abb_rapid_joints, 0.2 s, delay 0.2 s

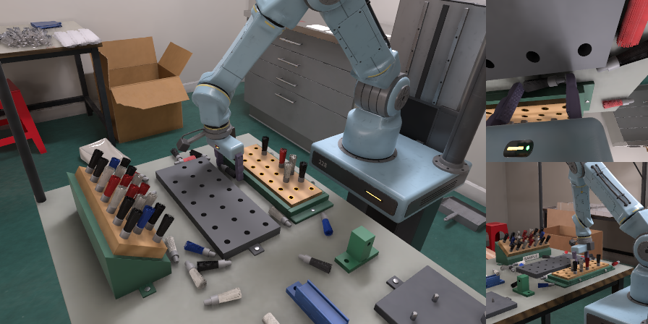R joints -7 42 -34 116 21 44 116, 475 -139 816, -11 -1 -99, 8 -100 0, 72. Torso joints 466. Base. Camera 879 525 1307, -49 -69 -53, -83 56 3
MoveAbsJ [-7.3,42.0,-33.6,115.8,20.9,44.0,116.2], vmax, fine, tool0;
g_MoveTo 71.8;
Set_torso [466.3];
Set_base [0.0,0.0,0.0];

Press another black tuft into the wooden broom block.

MoveAbsJ [-7.1,42.2,-33.4,115.7,21.2,43.8,116.1], vmax, fine, tool0;
g_MoveTo 57.8;
Set_base [0.0,-0.1,0.0];
